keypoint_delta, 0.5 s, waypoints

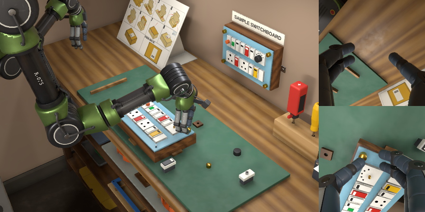R 38 907 1126, 0 100 -2, -45 -2 -89, 22, tips 0 -20 145, 12 19 146, -12 20 146. L -378 840 1644, 0 100 0, 23 0 97, 56, tips 0 37 146, 12 -36 146, -12 -36 147. Base. Camera 1006, -3 59 81, 100 6 0

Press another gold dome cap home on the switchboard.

R497516496504499506500501498t500500500i500500500m500501500 L500500500501500504499500496t500500500i500500500m500500500 B500500500
